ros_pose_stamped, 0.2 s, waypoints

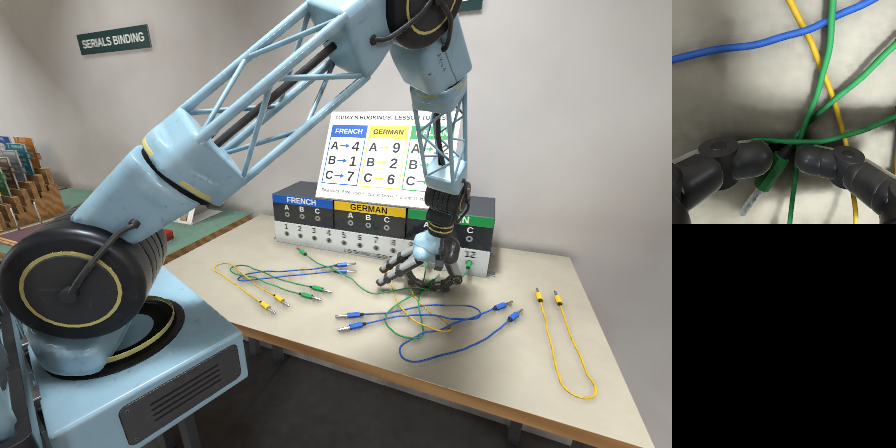R 734 -90 7, 6 14 -99, -50 86 9, 16, tips 0 -21 158, 30 125 157, 0 18 160, -30 124 157. Base. Camera 5 -466 501, 66 66 -36, 70 -72 -2
pose: {position: {x: 0.7336, y: -0.0898, z: 0.0072}, orientation: {x: -0.258, y: 0.963, z: 0.061, w: 0.046}}
gripper: {position: 0.0156}
thumb: {thumb_x: 0.0000, thumb_y: -0.0206, thumb_z: 0.1578}
index: {index_x: 0.0303, index_y: 0.1251, index_z: 0.1566}
middle: {middle_x: 0.0000, middle_y: 0.0183, middle_z: 0.1597}
ring: {ring_x: -0.0303, ring_y: 0.1243, ring_z: 0.1569}
base: {forward: 0.0000, left: 0.0000, turn_left: 0.000}

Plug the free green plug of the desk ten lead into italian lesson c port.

pose: {position: {x: 0.7324, y: -0.0890, z: 0.0061}, orientation: {x: -0.258, y: 0.963, z: 0.062, w: 0.046}}
gripper: {position: 0.0130}
thumb: {thumb_x: 0.0000, thumb_y: -0.0176, thumb_z: 0.1578}
index: {index_x: 0.0303, index_y: 0.1251, index_z: 0.1567}
middle: {middle_x: 0.0000, middle_y: 0.0158, middle_z: 0.1602}
base: {forward: -0.0001, left: 0.0000, turn_left: 0.000}
